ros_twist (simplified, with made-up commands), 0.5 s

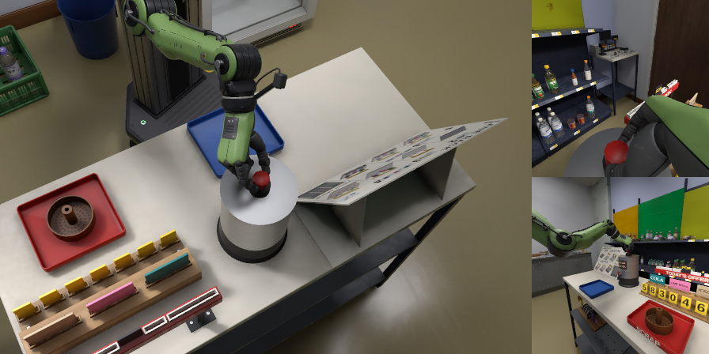R 648 -457 1112, 54 10 -84, 18 -98 0, 13, tips 16 28 124, 15 69 125, 6 44 63, -10 42 56. Base. Camera 918 -890 2058, -24 41 -88, 76 64 9

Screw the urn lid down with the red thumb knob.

twist: {linear: {x: 0.002, y: 0.001, z: 0.000}, angular: {x: -0.03, y: 0.10, z: 0.05}}
gripper: {position: 0.000}
thumb: {thumb_x: -0.001, thumb_y: -0.032, thumb_z: 0.010}
index: {index_x: -0.003, index_y: 0.034, index_z: 0.010}
middle: {middle_x: 0.000, middle_y: 0.000, middle_z: 0.000}
ring: {ring_x: 0.000, ring_y: 0.000, ring_z: 0.000}
cmd_vel: {linear: {x: 0.000, y: 0.000}, angular: {z: 0.000}}
